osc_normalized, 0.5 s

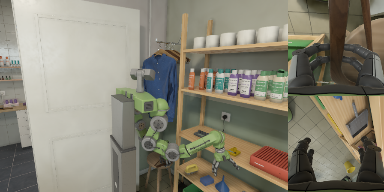R 443 -467 883, 30 -13 -95, 84 -44 32, 126, tips 18 -74 147, 18 74 147, -18 74 147, -18 -74 147. L 443 226 484, -5 4 -100, -13 99 4, 26, tips 18 22 129, 18 -19 128, -18 -20 128, -18 22 130. Camera -483 -1066 1580, 45 87 -20, 89 -46 1

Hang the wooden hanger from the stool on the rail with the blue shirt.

[0.000, 0.000, 0.000, 0.000, 0.000, 0.000, -1.00, 0.000, 0.000, 0.000, 0.000, 0.000, 0.000, 0.000, 0.000, 0.000, 0.000, 0.000, 0.000, -0.162, 0.283, 0.220, 0.220, 0.224, -0.231, 0.83, 0.000, 0.000, 0.000, 0.000, 0.000, 0.000, 0.000, 0.000, 0.000, 0.000, -0.002, -0.006]
